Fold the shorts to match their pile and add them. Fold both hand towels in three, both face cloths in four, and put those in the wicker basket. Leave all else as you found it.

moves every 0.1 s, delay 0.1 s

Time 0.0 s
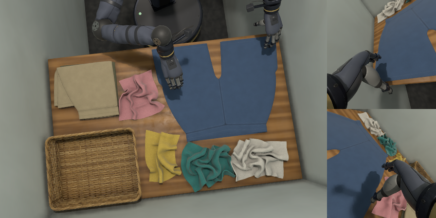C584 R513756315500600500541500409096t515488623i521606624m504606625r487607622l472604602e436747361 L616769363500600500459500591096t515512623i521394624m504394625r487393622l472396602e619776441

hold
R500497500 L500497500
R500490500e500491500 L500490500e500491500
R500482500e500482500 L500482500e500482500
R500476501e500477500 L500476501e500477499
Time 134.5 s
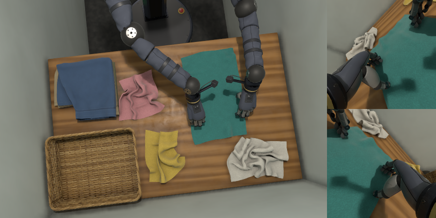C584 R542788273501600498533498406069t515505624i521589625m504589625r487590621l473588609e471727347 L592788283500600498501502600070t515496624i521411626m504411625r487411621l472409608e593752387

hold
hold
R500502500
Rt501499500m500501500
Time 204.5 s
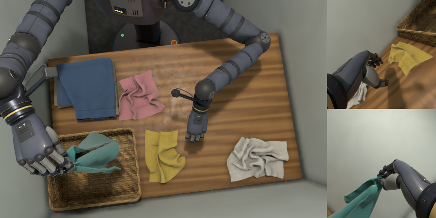C584 R445640233536571440537430439000t519548621i523561627m503554625r488550622l472551609e390684317 L529750254497599483515517597054t515488625i521419626m504419626r487418622l472416610e594725338

hold
hold
hold
hold
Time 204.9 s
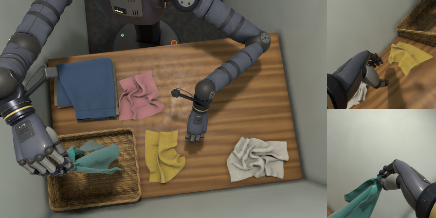C584 R445640233536571440537430439000t519548621i523561627m503554625r488550622l472551609e390684317 L529750254497599483515517597054t515488625i521419626m504419626r487418622l472416610e594725338

hold
hold
hold
hold
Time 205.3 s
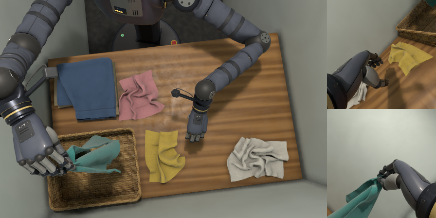C584 R445640233536571440537430439000t519548621i523561627m503554625r488550622l472551609e390684317 L529750254497599483515517597054t515488625i521419626m504419626r487418622l472416610e594725338

hold
hold
hold
hold
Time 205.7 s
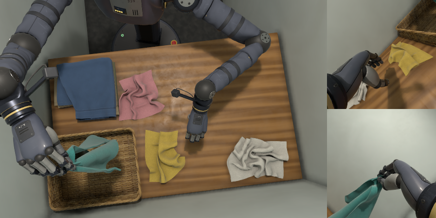C584 R445640233536571440537430439000t519548621i523561627m503554625r488550622l472551609e390684317 L529750254497599483515517597054t515488625i521419626m504419626r487418622l472416610e594725338

hold
hold
hold
hold
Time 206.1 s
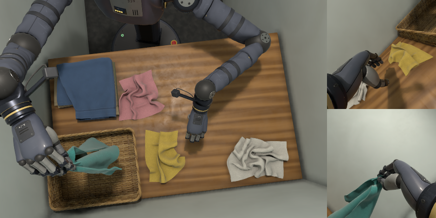C584 R445640233536571440537430439000t519548621i523561627m503554625r488550622l472551609e390684317 L529750254497599483515517597054t515488625i521419626m504419626r487418622l472416610e594725338

hold
hold
hold
hold
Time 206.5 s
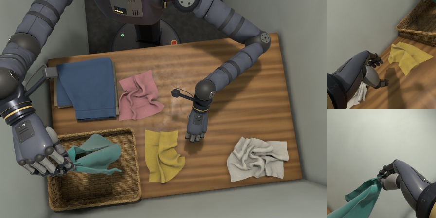C584 R445640233536571440537430439000t519548621i523561627m503554625r488550622l472551609e390684317 L529750254497599483515517597054t515488625i521419626m504419626r487418622l472416610e594725338

hold
hold
hold
hold
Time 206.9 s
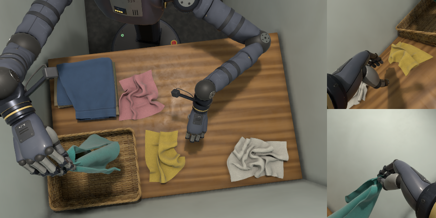C584 R445640233536571440537430439000t519548621i523561627m503554625r488550622l472551609e390684317 L529750254497599483515517597054t515488625i521419626m504419626r487418622l472416610e594725338

hold
hold
hold
hold
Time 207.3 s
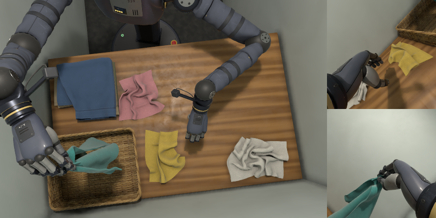C584 R445640233536571440537430439000t519548621i523561627m503554625r488550622l472551609e390684317 L529750254497599483515517597054t515488625i521419626m504419626r487418622l472416610e594725338

hold
hold
hold
hold
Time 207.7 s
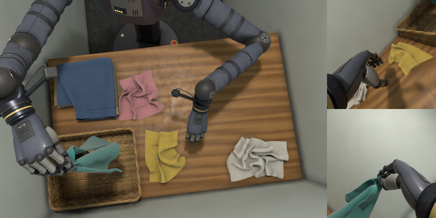C584 R445640233536571440537430439000t519548621i523561627m503554625r488550622l472551609e390684317 L529750254497599483515517597054t515488625i521419626m504419626r487418622l472416610e594725338

hold
hold
hold
hold
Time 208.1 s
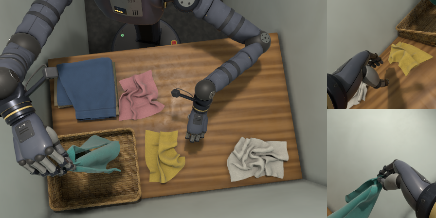C584 R445640233536571440537430439000t519548621i523561627m503554625r488550622l472551609e390684317 L529750254497599483515517597054t515488625i521419626m504419626r487418622l472416610e594725338

hold
hold
hold
hold
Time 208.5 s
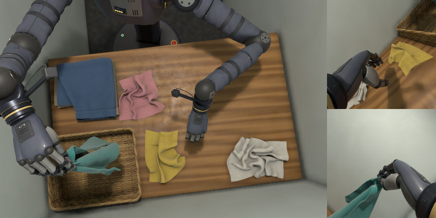C584 R445640233536571440537430439000t519548621i523561627m503554625r488550622l472551609e390684317 L529750254497599483515517597054t515488625i521419626m504419626r487418622l472416610e594725338

hold
hold
hold
hold
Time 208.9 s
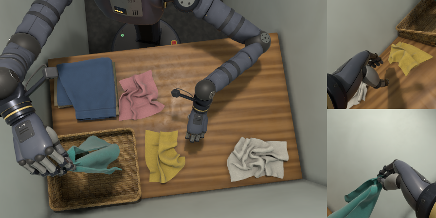C584 R445640233536571440537430439000t519548621i523561627m503554625r488550622l472551609e390684317 L529750254497599483515517597054t515488625i521419626m504419626r487418622l472416610e594725338

hold
hold
hold
hold
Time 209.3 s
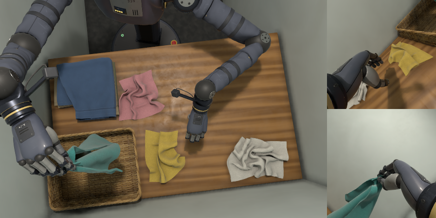C584 R445640233536571440537430439000t519548621i523561627m503554625r488550622l472551609e390684317 L529750254497599483515517597054t515488625i521419626m504419626r487418622l472416610e594725338

hold
L499493498500500503500t500496500i500505500m500504500r500505500l500504500
L497486494501500508500t501489499m500503500l500505500
L495478491502500513500t500497500i500503500m500503500r500503500l500501500
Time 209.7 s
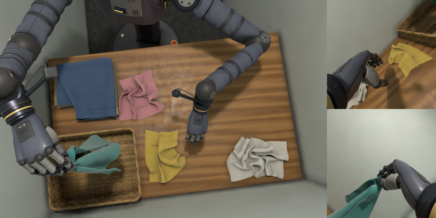C584 R445640233536571440537430439000t519548621i523561627m503554625r488550622l472551609e390684317 L528748253494598483514518597051t515486625i521421626m504420626r487420622l472418610e594725338

L493473489503500516500t501489498i500506499m500504499r500501500l500501500
L491470487502500518500t500503500i500501500m500502500
L489471486502500518500m500501500e494499490
L488471486502500518500
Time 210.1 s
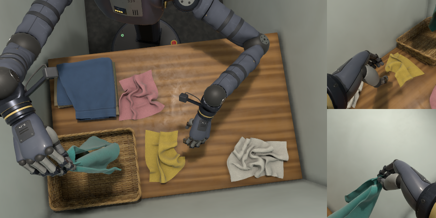C584 R445640233536571440537430439000t519548621i523561627m503554625r488550622l472551609e390684317 L524736248470595487510517598040t515479624i521425625m504424625r487422622l472420610e592725335

L486471487502500518500i500499500
L486472487503499518500i500499500
L485472486503499518500
L483473487502500518500
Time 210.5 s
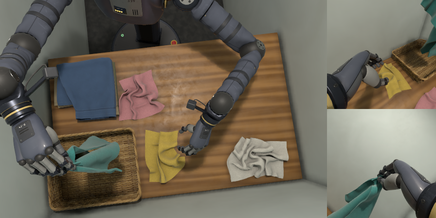C584 R445640233536571440537430439000t519548621i523561627m503554625r488550622l472551609e390684317 L517723243446584490505515599045t515483624i521424625m504424625r487422622l472420610e588726329

L482475488502499518500
L482476488502498518500
L482477488502498518500
L481478487502498518500
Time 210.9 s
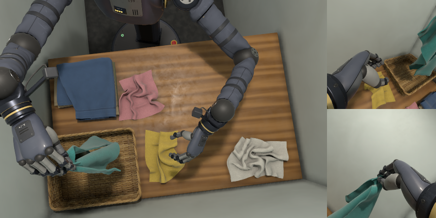C584 R445640233536571440537430439000t519548621i523561627m503554625r488550622l472551609e390684317 L509712237426567492500512599045t515483624i521423626m504424625r487422622l472420610e582728323

L479478487502498518500
L477478487502498518500
L476478487502498518500
L474479486502498518500
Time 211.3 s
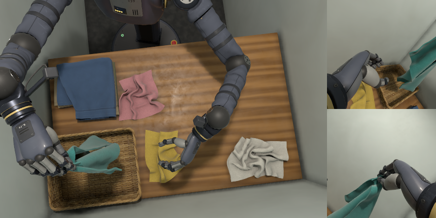C584 R445640233536571440537430439000t519548621i523561627m503554625r488550622l472551609e390684317 L499702231411545492495508600045t515483624i521423626m504424625r487422622l472420610e575730316

L473479486502498518500e480504486
L473479486502498518500
L473480487502498517500
L477485490502498514500
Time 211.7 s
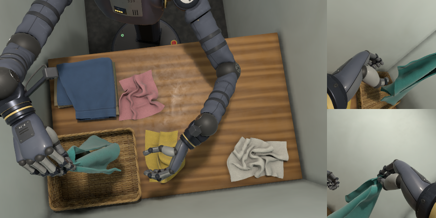C584 R445640233536571440537430439000t519548621i523561627m503554625r488550622l472551609e390685317 L487692225403520491491503600045t515483624i521423626m504424625r487422622l472420610e566732310

L484489493501499510500
L492494496
hold
hold
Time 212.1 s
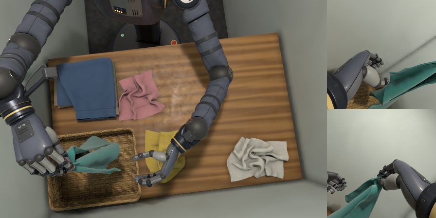C584 R445640233536571440537430439000t519548621i523561627m503554625r488550622l472551609e390684317 L481687222401509490490500600045t515483624i521423626m504424625r487422622l472420610e559734306

hold
hold
hold
hold
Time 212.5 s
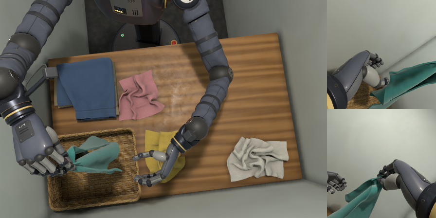C584 R445640233536571440537430439000t519548621i523561627m503554625r488550622l472551609e390684317 L481687222401509490490500599045t515483624i521423626m504424625r487422622l472420610e559734306

hold
hold
hold
hold
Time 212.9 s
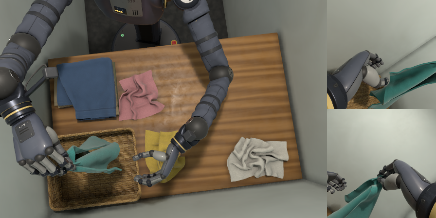C584 R445640233536571440537430439000t519548621i523561627m503554625r488550622l472551609e390684317 L481687222401509490490500599045t515483624i521423626m504424625r487422622l472420610e559734306

hold
hold
hold
hold
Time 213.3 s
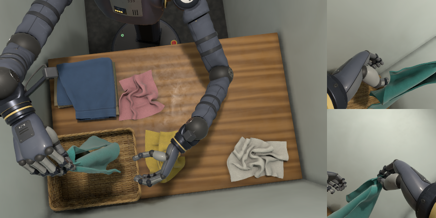C584 R445640233536571440537430439000t519548621i523561627m503554625r488550622l472551609e390684317 L481687222401509490490500599045t515483624i521423626m504424625r487422622l472420610e559734306

hold
hold
hold
hold
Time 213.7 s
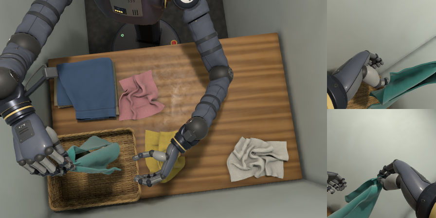C584 R445640233536571440537430439000t519548621i523561627m503554625r488550622l472551609e390684317 L481687222401509490490500599045t515483624i521423626m504424625r487422622l472420610e559734306

hold
hold
L496499500i500501500r500503500l500503500
L492499500t500491499i500505499m500503499
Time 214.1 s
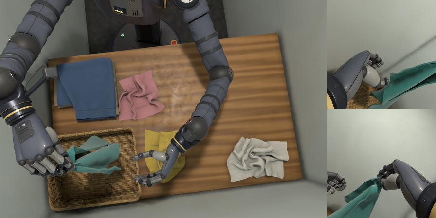C584 R445640233536571440537430439000t519548621i523561627m503554625r488550622l472551609e390684317 L481687222401509490490500599045t515483624i521423626m504424625r487422622l472420610e559734306

L488498500t500497500i500502500m500502500l500501500
L485498499t501488498i500506499m500504499l500501500
L483498499t500502500i500499500m500500501
L483498500i500499500
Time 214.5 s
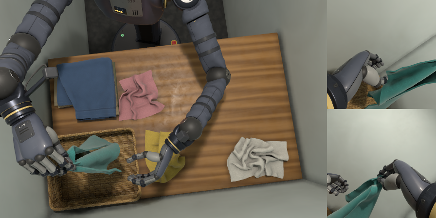C584 R445640233536571440537430439000t519548621i523561627m503554625r488550622l472551609e390684317 L475687222401509490490500600034t516476623i521428625m504427625r487425622l472423610e556733305

L484498500t499506501
L484498499
L484498499
L484498500
